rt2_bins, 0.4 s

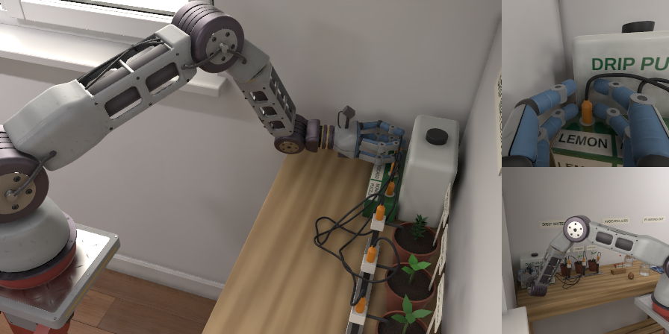R 824 -607 91, 17 -98 0, -98 -17 -2, 20, tips 18 -18 147, 18 18 147, -18 18 146, -18 -18 146. Base. Camera -199 -598 809, 73 25 -63, 33 -95 0

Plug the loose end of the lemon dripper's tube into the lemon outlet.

0 124 151 131 128 128 128 179 128 121 128 128 136 128 128 136 128 128 120 128 128 128 128
